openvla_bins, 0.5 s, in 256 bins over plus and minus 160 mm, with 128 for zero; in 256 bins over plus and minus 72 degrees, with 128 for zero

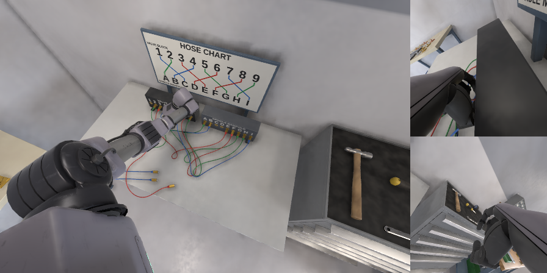R 371 463 434, 49 31 82, 64 -76 -10, 12, tips 16 27 109, 23 66 110, 5 44 74, -11 40 66, -27 37 59. L -189 -125 1030, 11 39 91, 99 -6 -10, 0, tips 11 -38 107, 22 -54 110, 5 -45 63, -12 -43 55, -28 -40 51. Base. Head 59 62. Camera 895, 0 -47 -89

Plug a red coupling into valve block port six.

130 125 129 128 128 128 33 128 128 128 128 128 128 128 128 128 128 128 128 128 128 128 126 132 127 128 128 128 0 128 128 128 128 128 128 128 128 128 128 128 128 128 128 128 128 128 128 128 128
